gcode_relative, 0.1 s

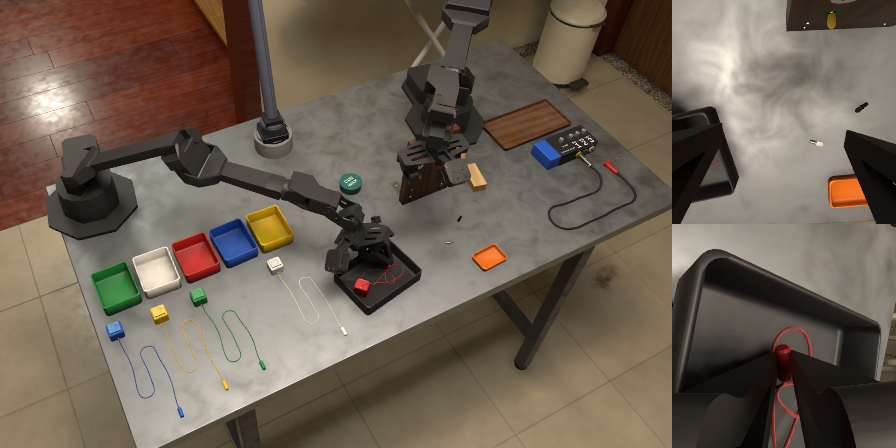R 459 131 23, 38 53 -76, 63 44 63, 7. L 376 243 169, -5 1 -100, -4 100 1, 66. Camera 1218 -301 1208, -59 23 -77, 34 94 3

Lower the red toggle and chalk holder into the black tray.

T1 G91 G1 X1.8 Y1.0 Z2.4 A0.6 B-0.3 C-0.2 S21.5
